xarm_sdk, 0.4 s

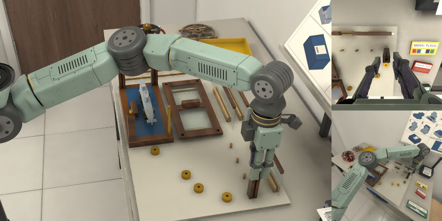R 824 -219 118, 0 0 -100, -2 -100 0, 32. Base. Camera 458 -913 891, 16 76 -62, 98 -20 0
arm.set_servo_cartesian([823.6, -219.4, 118.3, -180.0, 0.0, -1.1])
arm.set_gripper_position(228)
base.move(0.0, 0.0, 0.0)

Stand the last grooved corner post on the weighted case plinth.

arm.set_servo_cartesian([824.6, -218.5, 86.4, -180.0, 0.0, -1.1])
